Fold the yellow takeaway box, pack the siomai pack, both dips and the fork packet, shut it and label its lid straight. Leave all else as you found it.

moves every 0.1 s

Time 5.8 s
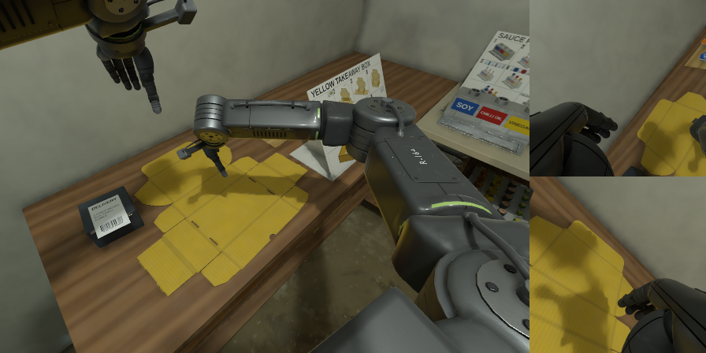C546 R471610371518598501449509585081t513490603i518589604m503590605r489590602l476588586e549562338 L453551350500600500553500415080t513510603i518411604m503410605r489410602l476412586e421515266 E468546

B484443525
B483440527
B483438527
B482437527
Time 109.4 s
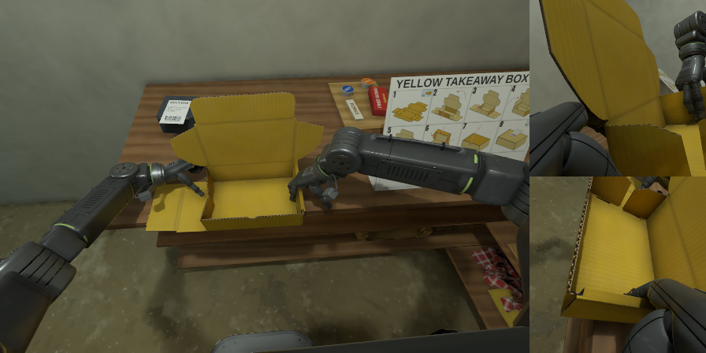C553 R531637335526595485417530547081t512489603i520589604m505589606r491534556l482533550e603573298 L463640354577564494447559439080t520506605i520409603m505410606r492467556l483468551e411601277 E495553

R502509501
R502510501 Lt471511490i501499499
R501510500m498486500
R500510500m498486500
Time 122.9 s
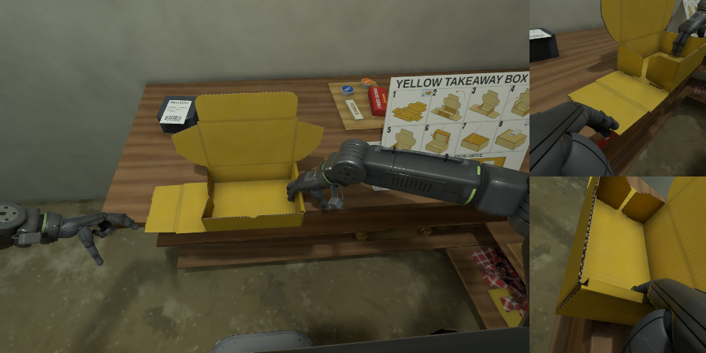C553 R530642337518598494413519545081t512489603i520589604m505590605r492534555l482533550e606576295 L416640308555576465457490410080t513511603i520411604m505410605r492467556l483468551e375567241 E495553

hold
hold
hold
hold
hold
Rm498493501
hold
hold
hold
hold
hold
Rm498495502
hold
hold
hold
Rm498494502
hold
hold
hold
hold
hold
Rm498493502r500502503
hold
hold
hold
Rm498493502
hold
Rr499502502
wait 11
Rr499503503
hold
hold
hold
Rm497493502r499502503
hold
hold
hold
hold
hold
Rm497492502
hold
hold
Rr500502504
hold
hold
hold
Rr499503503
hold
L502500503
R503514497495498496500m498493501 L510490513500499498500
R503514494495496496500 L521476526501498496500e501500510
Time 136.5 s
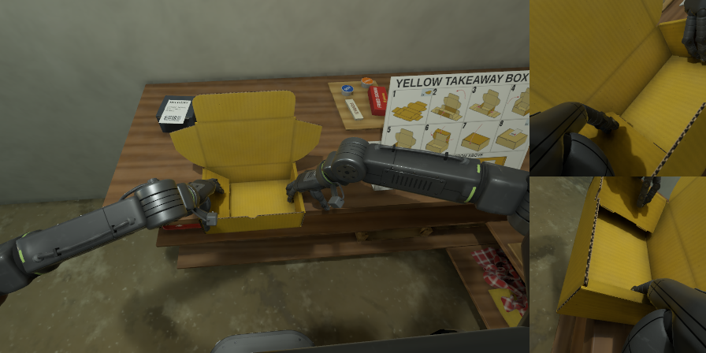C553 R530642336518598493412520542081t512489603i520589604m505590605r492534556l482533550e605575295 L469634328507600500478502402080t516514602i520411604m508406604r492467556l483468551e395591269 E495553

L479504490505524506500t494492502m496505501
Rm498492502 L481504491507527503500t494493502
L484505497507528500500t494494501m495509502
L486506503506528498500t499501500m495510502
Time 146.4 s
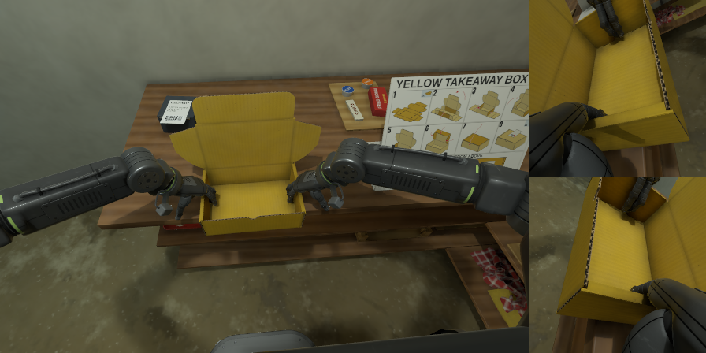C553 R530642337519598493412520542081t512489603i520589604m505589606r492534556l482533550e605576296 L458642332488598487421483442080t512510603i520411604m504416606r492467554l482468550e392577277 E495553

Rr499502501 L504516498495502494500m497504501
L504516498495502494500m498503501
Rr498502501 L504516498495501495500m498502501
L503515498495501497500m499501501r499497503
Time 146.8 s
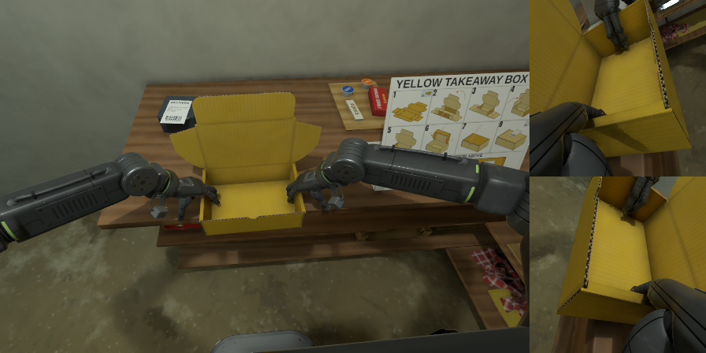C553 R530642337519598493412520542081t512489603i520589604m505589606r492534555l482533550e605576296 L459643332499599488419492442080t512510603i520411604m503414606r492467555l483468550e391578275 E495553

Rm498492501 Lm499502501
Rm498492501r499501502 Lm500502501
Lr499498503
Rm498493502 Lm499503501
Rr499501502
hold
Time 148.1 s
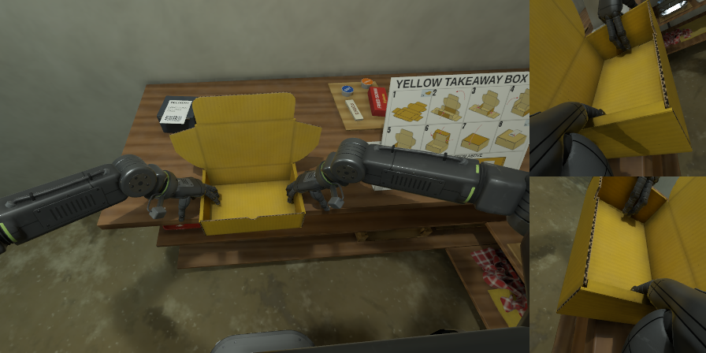C553 R530642337519598493412520542081t512489603i520589604m506589605r492534555l482533550e605576296 L459643332502599488419494442080t512510603i520411604m506409605r491466556l482468550e390579274 E495553

hold
Rr499501502 Lr500499502
Rm497493502 Lm498507501
hold
Lr500499501
Rm498493502
hold
Lm498505502
hold
Rm498493502 Lm498505502
hold
Lm498505501r499498501
hold
hold
hold
Rr499502502 Lm497504502
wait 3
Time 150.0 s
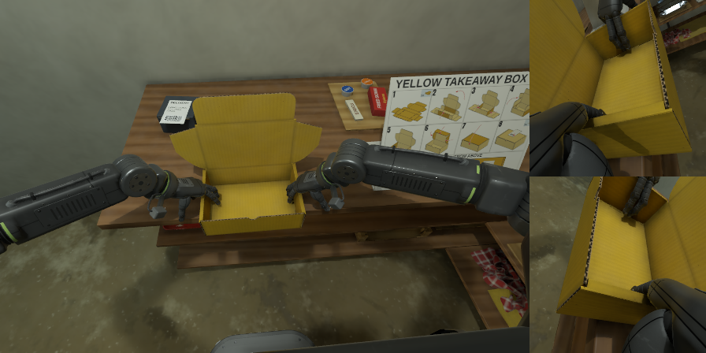C553 R530642336519598493412520542081t512489603i520589604m505590605r492534555l482533550e605576296 L460643332501599488419494442080t512510603i520411604m505411605r492466555l483468550e390579275 E495553

hold
Lr500499502
Lm498506501
hold
Lm498506501
Lr499499502
hold
Lm499505502
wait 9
Rr499502503
Lm498506501
hold
hold
hold
hold
Rm498493501r500502503
Lm497504501r500498501
Lm497504502
hold
Rm498494502 Lm498504502
R503513499r499502502 L500513498495501504500r499499502
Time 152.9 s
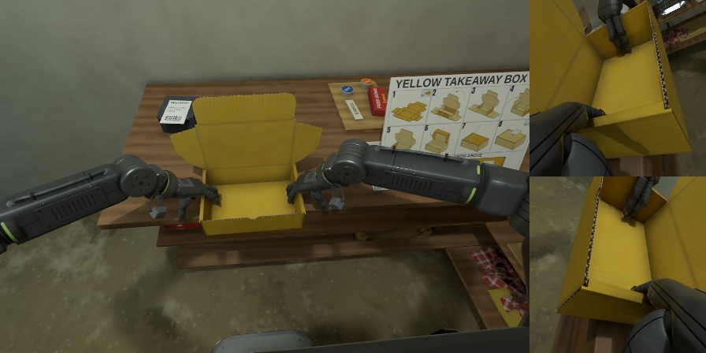C553 R530642336519598493412520542081t512489603i520589604m505589605r492534556l482533550e605576296 L460643332501599488419494442080t512510603i520411604m505410605r492466555l483468550e390579275 E495553

R502509500495500496500 L498508497495501508500e504496508
R501504501 L496502496495500513500
R501499503496501496500 L494496495496499517500m499506501
R499494506496501496500 L492492496498499517500
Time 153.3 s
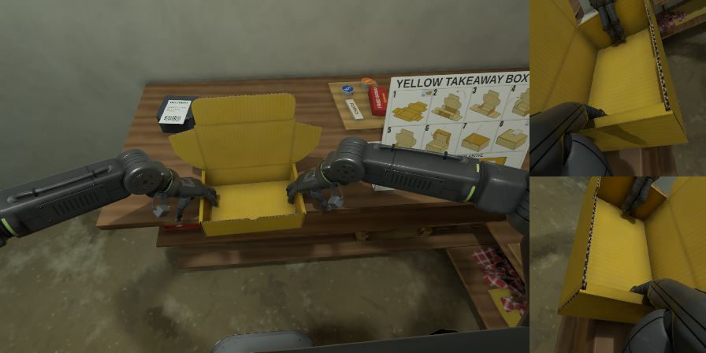C554 R530641336521597491412522543081t512489603i520589604m505590605r492534556l482533550e605575295 L458641330488598485421481441080t512510603i520411604m505410605r492466556l483468550e390576275 E495553

R491494514r499502502 L486493507499500513500
R484495523498501498500 L480495520
R479498529 L476498529r500500501
R477499532 L475499533
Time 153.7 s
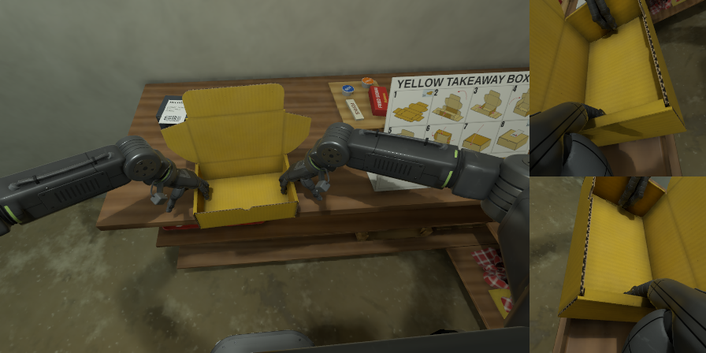C554 R525640343523597488413526543081t512489603i520589604m505590605r491535556l482533550e598575300 L451640336480597484423474442080t512510603i520411604m506409605r491466556l482468550e392574278 E495553

R477500533 L475500534
R477500533r500501501 L475500534m498507502
R477500533501501500500 L475500534501500500500
R477500533e463499518 L475499534
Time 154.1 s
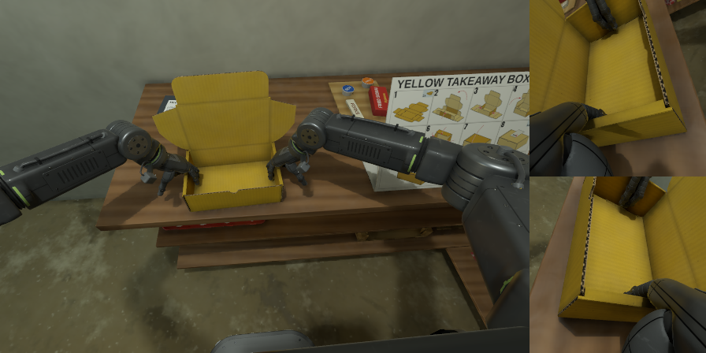C554 R516640355523596487414526543081t512489603i520589604m505590605r492535556l482533550e586577306 L443640348480597484423474442080t512510603i520411604m506410605r492466556l482468550e395574281 E495553

R477500533r499500500 L475499534
R478500533 L475500534
R478499533 L475499535501501500500
R478500531502502501500m498492502 L477500532502500500500m497507501
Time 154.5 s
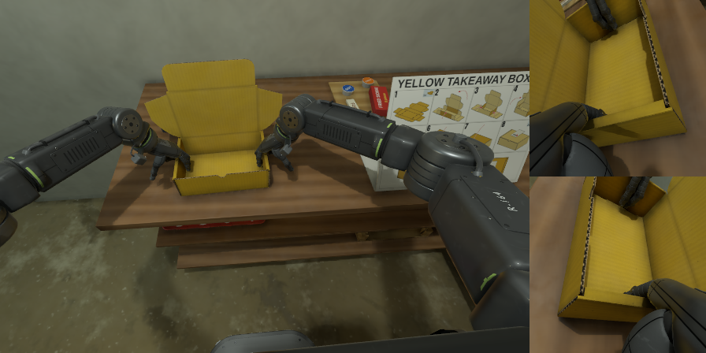C554 R508640367523596487414526543081t512489603i520589604m505590605r491534556l482533550e572576312 L434640361480597483422474443080t512510603i520411604m506410606r492466556l482468550e401574287 E495553

R483502521504507504500 L487501522505494497500r500499500e510499509
R487504509507513508500r500499500 L497503510508487494500e496502495
R491505500509518511500 L505504502510482492500
R493505497510519512500 L508505498511481491500r499500500
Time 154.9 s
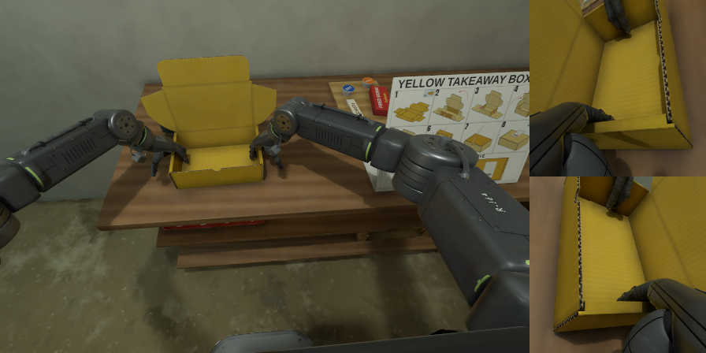C554 R503641370513599491420516558081t512489603i520589604m505585607r491533556l482533550e568578312 L434641365489599489430484430080t512510603i520411604m504414606r492466556l482468550e401575287 E495553

R493506497510519512500m499497500 L509505498512481490500m499502500
R493506497509518512500m499500499r500501500 L509506498511482490500
R495504497506513509500m499501499 L506504498508487493500m500499499
Rm499503499 Lm500498499r500501500
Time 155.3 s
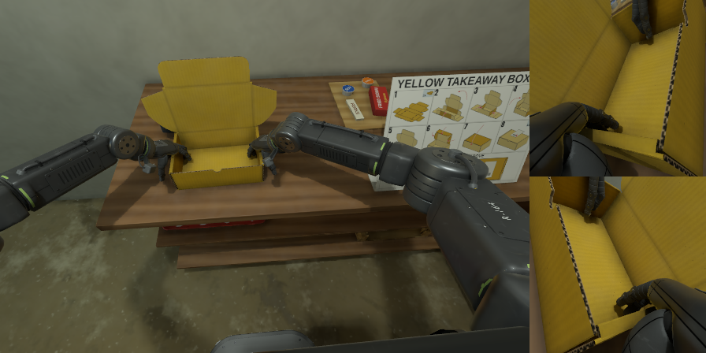C554 R500643370501600499430502572081t512489603i520589604m504585606r491534556l482533550e573582309 L436643366499600499443498418080t512510603i520411604m504415606r491466556l482468550e397577281 E495553

Rm500503500 Lm500497500
Rm500503500 L501501499
R501501499m500502500 L501501499500500499500m500498500r501500500
hold
Rm500501499
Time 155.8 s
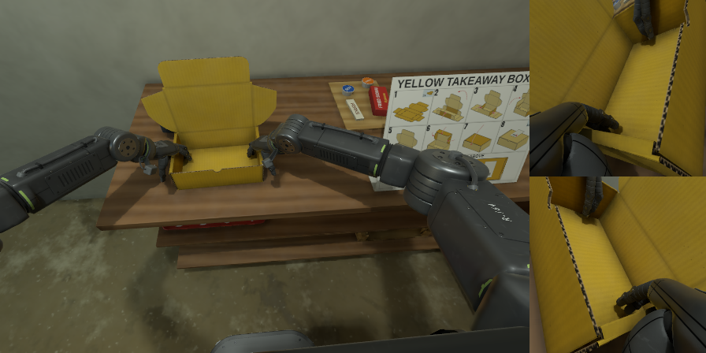C554 R500643370500600500432500573081t512489603i520589604m505589606r491534556l482533550e574582309 L437643366500600500445500417080t512510603i520411604m505411605r492467556l482468550e396578281 E495553

hold
Rr501500500 Lm501500500
hold
Rm500500501
hold
Lr499500500
Lm500500501
hold
Rm500499500r499499500 Lm499501501r500499499
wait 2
Rm500499500
Lm500501500
Lr500500501
Rr500501499
Lm499501499
Rm499500500
hold
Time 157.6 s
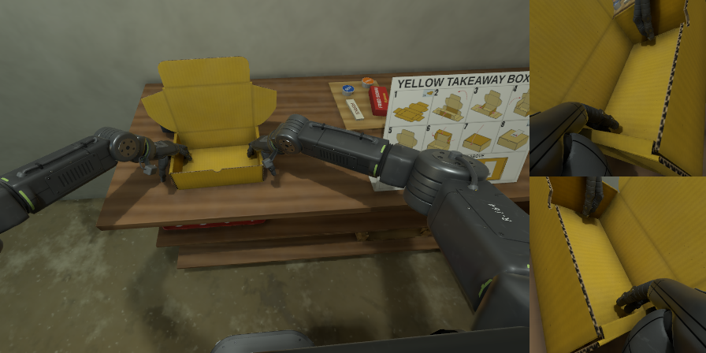C554 R500643370500600500432500573081t512489603i520589604m505590605r492534555l482533550e574582309 L437643366500600500445500417080t512510603i520411604m505411605r492466556l482468550e396578281 E495553

hold
Rr500500501
Lm500501501
R501495500500499500500 L500495497r500501500
R502486501500496500500 L500486495500499500500
R502474501501492501500 L500474494500501500500
R502463501501488502500e508480506 L500464494501506499500m500499500
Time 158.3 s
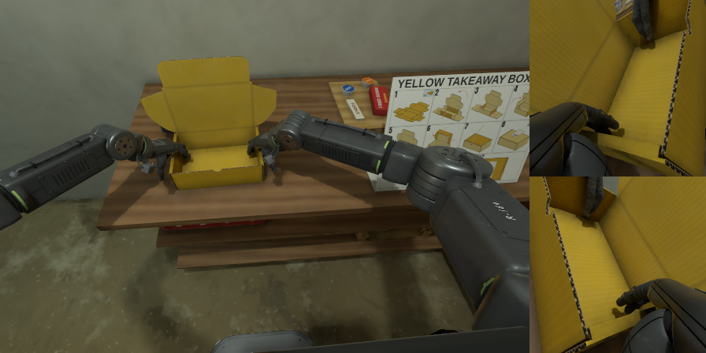C554 R500639371500600500429500570081t512489603i520589604m505590605r492534556l482533550e575580309 L437639364500600500445500417080t512510603i520411604m505412605r492467556l482468550e395576279 E495553

R500456495501484502500 L499457492502510499500
R498453488501481502500 L495452487502512498500r500499500
R494454475501481502500 L489453477502509499500
R490459461501483501500 L482457465501502500500
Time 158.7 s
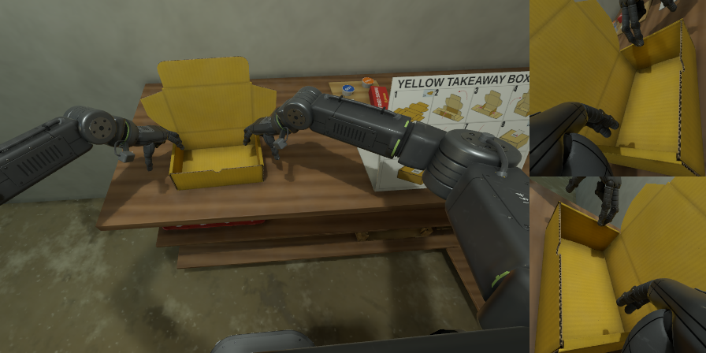C554 R499624367497600501416497554081t512489603i520589604m505590605r492534556l482533550e580573310 L435624360501600503435503424080t512510603i520411604m505411605r492466556l482468550e389570275 E495553

R487463451500485500500m501500500 L478463456501497501500
R486466446499486499500 L476465451500493502500
R486466445499486499500e509486500 L475466450500493502500
R486467445499486499500e507485501 L475466451499492502500
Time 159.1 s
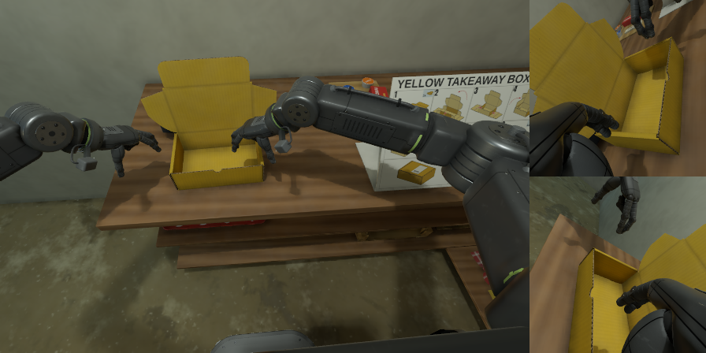C554 R495612350498600502408497538081t512489603i520589604m506590605r492534556l482533550e585569310 L427611345499600504440503420080t512510603i520411604m505410605r492466556l482468550e379562259 E495553

R486468446499486500500e504485502 L475466451499492502500
R486468446499486500500 L476466451500492502500
R486467445499486499500 L475466450500493502500
R486467445499486499500 L475466450500493502500
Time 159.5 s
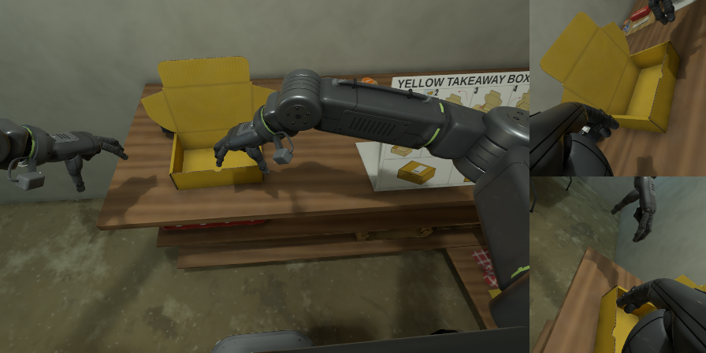C554 R490600332498600502403498522081t512489603i520589604m506590605r492534556l482533550e586563311 L417599328496600505448502415080t512510603i520411604m505410605r492466556l482468550e373553240 E495553

R486467444499486499500 L475466450499492501500
R486467445499487499500 L476466451499492501500
R487467445499487499500 L476466451499492502500e508483441
R487467446499486500500 L476466451500492502500
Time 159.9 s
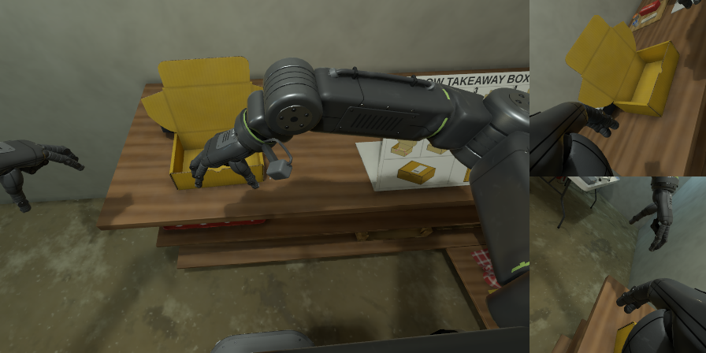C554 R485589313499600501400499506081t512489603i520589604m506590605r492534556l482533550e582558314 L408588311493600504456501410080t512510603i520411604m505410605r492466556l482468550e374545219 E495553

R487467445499486500500 L476466451500492502500
R486467445499486500500e474477510 L476466450500492502500
R489473455499489499500e475481509 L480472459499494502500
R494484473e484488504 L488482475
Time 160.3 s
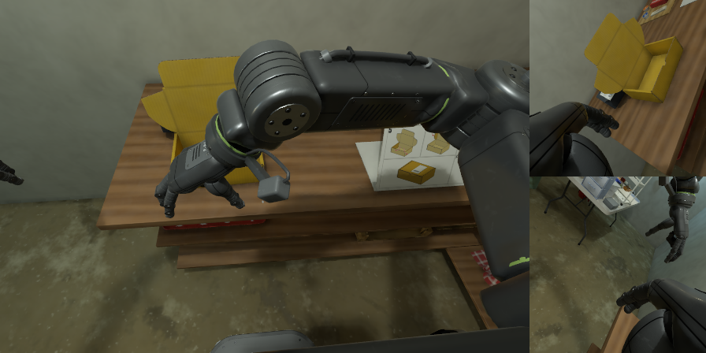C554 R480579297499600501400500491081t512489603i520589604m506590605r492534556l482533550e573550317 L401577296491599505464501407080t512510603i520411604m505410605r492466556l482468550e381542199 E495553

Re494497502 L496492490499499500500
R500499498
hold
hold
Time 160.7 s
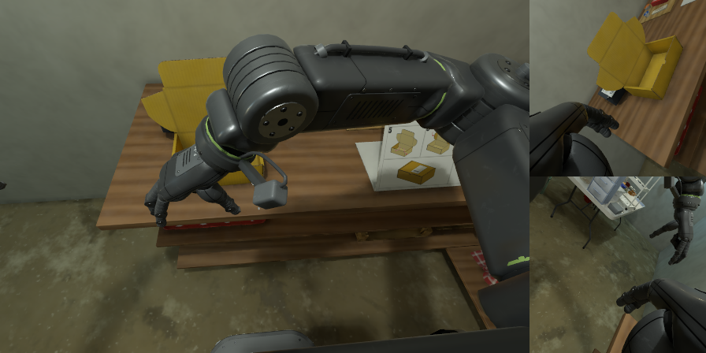C554 R479576293500600500401500488081t512489603i520589604m506590605r492534556l482533550e572550317 L399575292490599503466500406080t512510603i520411604m505410605r492466556l482468550e383541197 E495553

hold
hold
R502499497 L501499498
R502498496 L501499498
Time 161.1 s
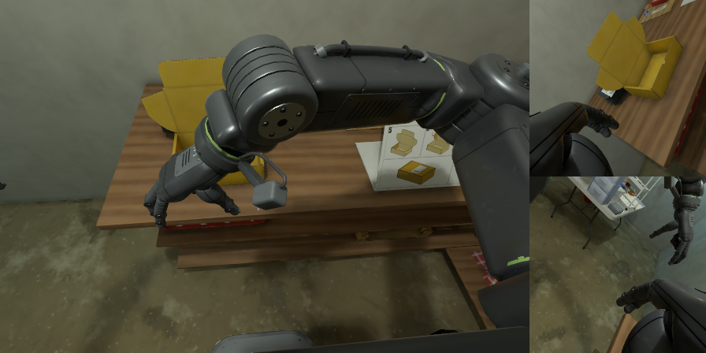C554 R479576292500600500401500488081t512489603i520589604m506590605r492534556l482533550e572550317 L399575292490599503466500406080t512510603i520411604m505410605r492466556l482468550e383541197 E495553

R502498496 L501499497
hold
L501499498
hold
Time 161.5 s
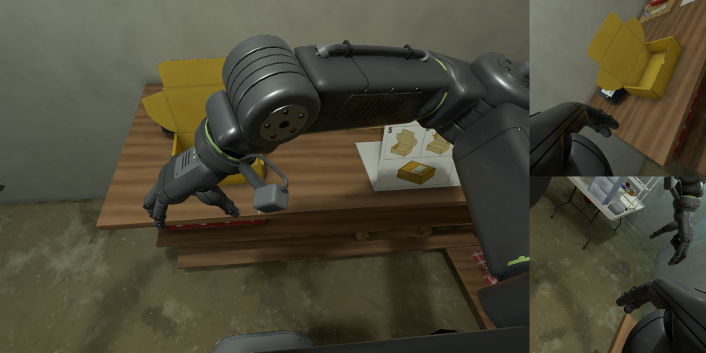C554 R479576291500600500401500488081t512489603i520589604m506590605r492534556l482533550e572549317 L398575292490599503466500406080t512510603i520411604m505410605r492466556l482468550e383541196 E495553

hold
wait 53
R501502499 L501502499
R501507499e500507500 L501507499e500509500
R501515499e500515500 L501514499e500516500
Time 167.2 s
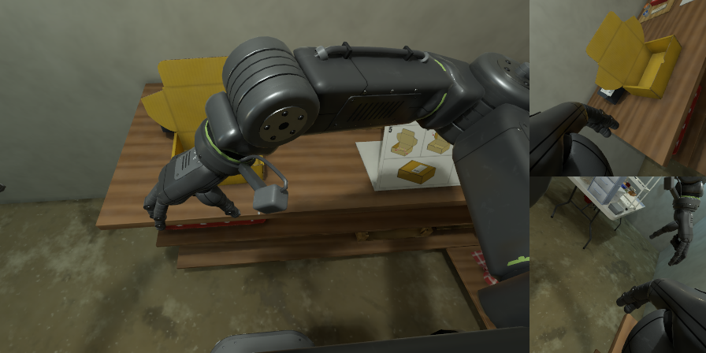C553 R479576292500600500401500488081t512489603i520589604m506590605r492534556l482533550e572549317 L398575292490599503466500406080t512510603i520411604m505410605r492466556l482468550e383540196 E495553

R501522499e500523500 L501521499e499526501
R501528499e501528500 L501528499e500526500
R501532499e501531500 L501532499e500526499
R502529499e501528500 L502529499e501523499
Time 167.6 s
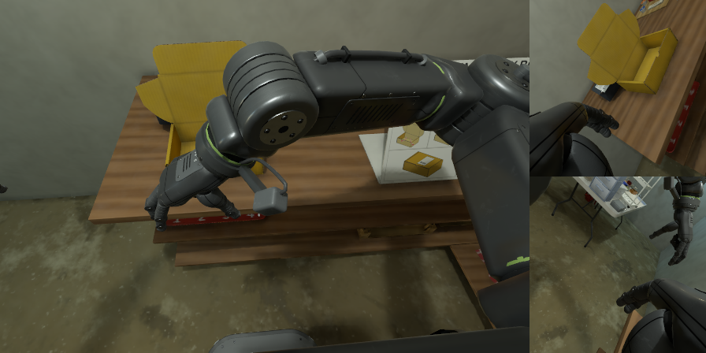C554 R479578292500600500401500488081t512489603i520589604m506590605r492534556l482533550e572549317 L398576292491599503466500406080t512510603i520411604m505410605r492466556l482468550e383541196 E495553

R502526499e501526500 L502525499e500525500
R501526499e500526500 L501525499e500526500
R501526499e500527500 L501525499e500528500
R501527499e500528500 L501527499e500529500
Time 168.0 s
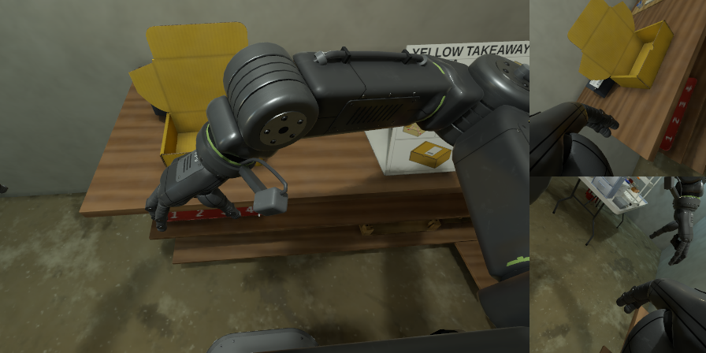C554 R479577292500600500401500488081t512489603i520589604m506590605r492534556l482533550e572549317 L398576292490599503466500406080t512510603i520411604m505410605r492466556l482468550e383540196 E495553

R501527499e500528500 L501527499e500529500
R501528499e500529500 L501528499e500529500
R501527499e500528500 L501527499e500528500
R501527499e500528500 L501527499e500528500
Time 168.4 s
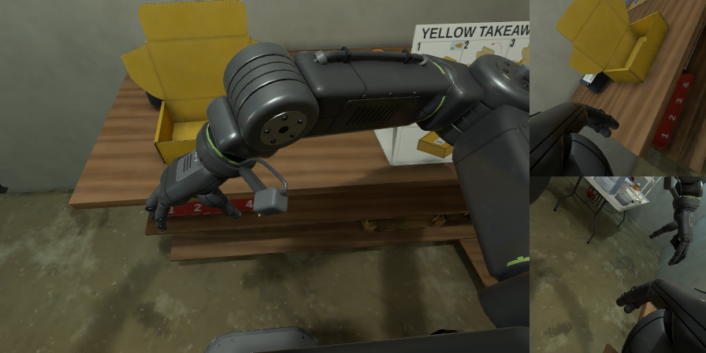C554 R479577292500600500401500488081t512489603i520589604m506590605r492534556l482533550e572550317 L398576292490599503466500406080t512510603i520411604m505410605r492466556l482468550e383541196 E495553

R501525499e500527500 L501524499e499528501
R501520499e500523500 L501519499e499525501
R501513499e499516500 L501512499e499520501
Re499507500
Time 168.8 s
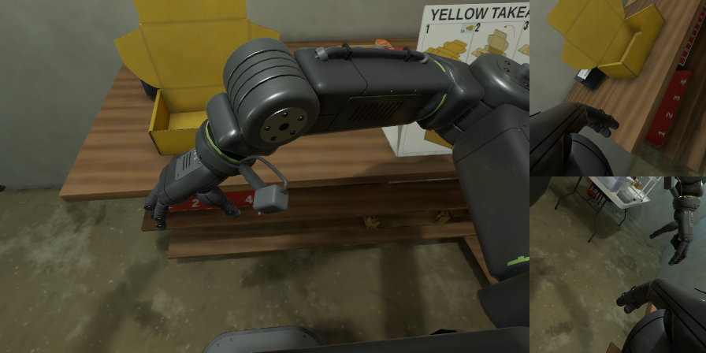C554 R479576292500600500401500488081t512489603i520589604m506590605r492534556l482533550e572549317 L398575292490599503466500406080t512510603i520411604m505410605r492466556l482468550e383541196 E495553

R501501499
hold
hold
hold
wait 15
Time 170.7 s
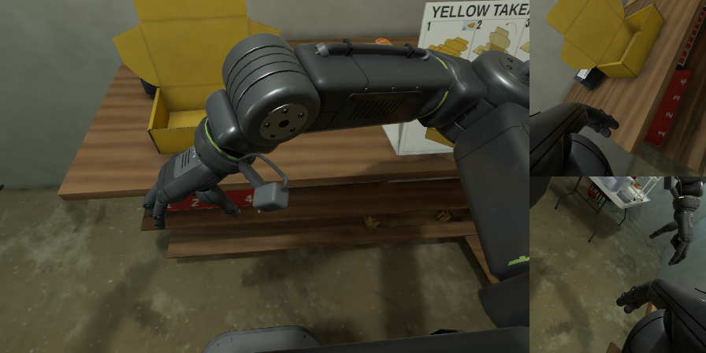C554 R479576292500600500401500488081t512489603i520589604m506590605r492534556l482533550e572549317 L398574292490599503466500406080t512510603i520411604m505410605r492466556l482468550e383542196 E495553

B502497498
B506490493
B511482488
B516475483
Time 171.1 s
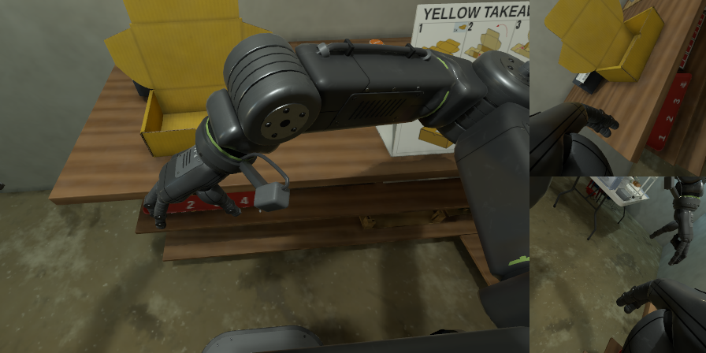C553 R480576292500600500401500488081t512489603i520589604m506590605r492534556l482533550e573549318 L399575292491600504466500406080t512510603i520411604m505410605r492466556l482468550e384542198 E495553

B521468478
B525461473
B528455469
B530451466
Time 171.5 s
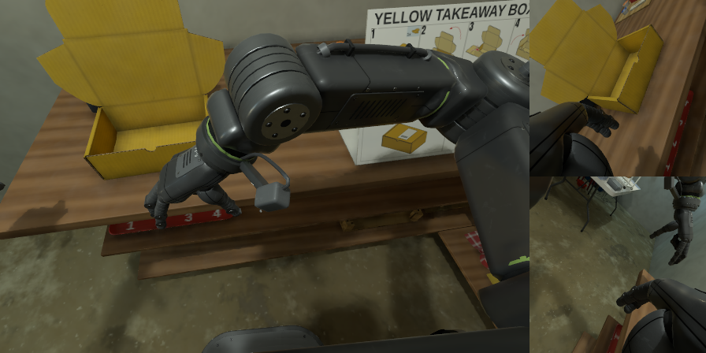C553 R480576292500600500401500488081t512489603i520589604m506590605r492534556l482533550e573549317 L399575292491599503466500406080t512510603i520411604m505410605r492466556l482468550e383542197 E495553

B533447463
B535443460
B536440459
B536439459
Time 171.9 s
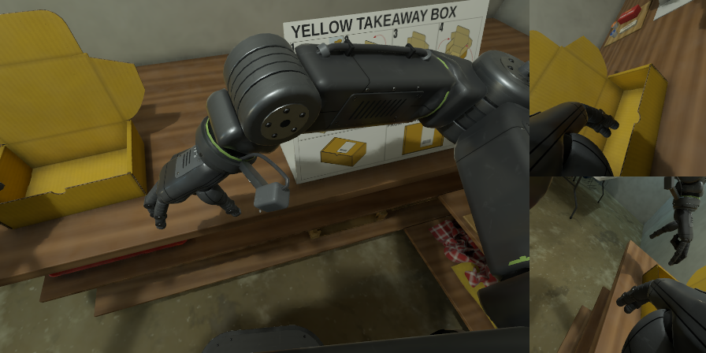C554 R480576292500600500401500488081t512489603i520589604m506590605r492534556l482533550e572549317 L399575292490599503466500406080t512510603i520411604m505410605r492466556l482468550e383542196 E495553

B537440459
L501499498 B536441459
B535443460
B533446462
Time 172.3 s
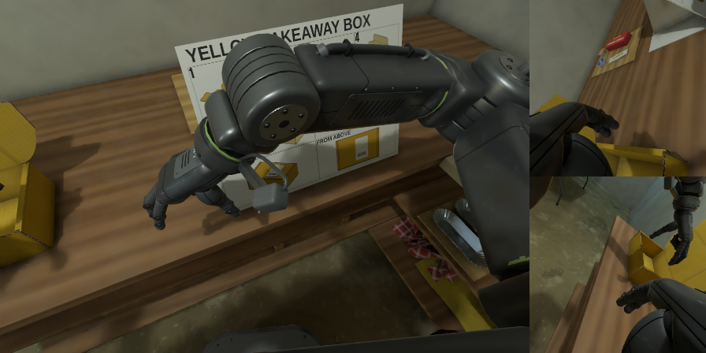C554 R479576291500600500401500488081t512489603i520589604m506590605r492534556l482533550e572549317 L398574291490599503466500406080t512510603i520411604m505410605r492466556l482468550e383542196 E495553

B531450465
B528454469
B525460473
B521467477
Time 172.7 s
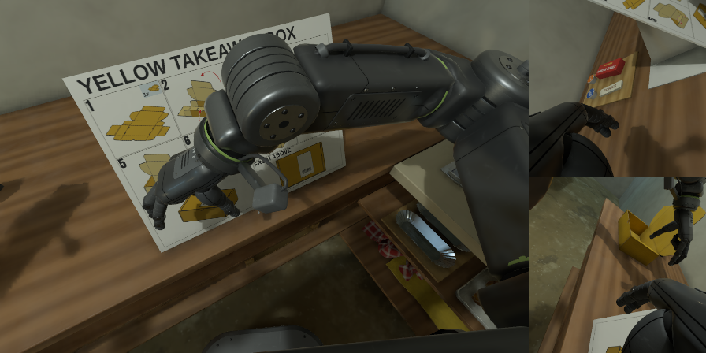C554 R479576291500600500401500488081t512489603i520589604m506590605r492534556l482533550e574549318 L398574291490599503466500406080t512510603i520411604m505410605r492466556l482468550e384542198 E495553

B517474482
B512481487
B507489492
hold
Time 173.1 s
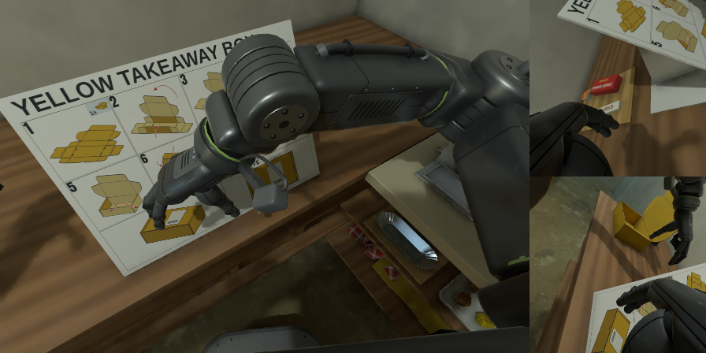C554 R479576291500600500401500488081t512489603i520589604m506590605r492534556l482533550e571549317 L398574291490599503466500406080t512510603i520411604m505410605r492466556l482468550e383542196 E495553

hold
B500500500
hold
hold
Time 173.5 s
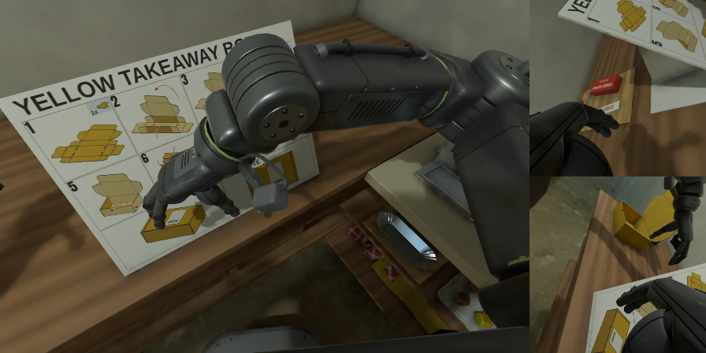C553 R479576292500600500401500488081t512489603i520589604m506590605r492534556l482533550e572549318 L398575292491599504466500406080t512510603i520411604m505410605r492466556l482468550e383542197 E495553

hold
E504499
E520494
E547487
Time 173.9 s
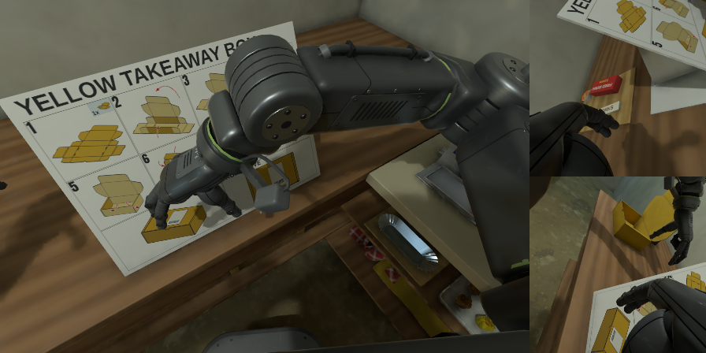C553 R481576292500600500400500490081t512489603i520589604m506590605r492534556l482533550e573549316 L400575294490599504464500407080t512510603i520411604m505410605r492466556l482468550e382542199 E497553

E580478
E611470
E636463
E650459
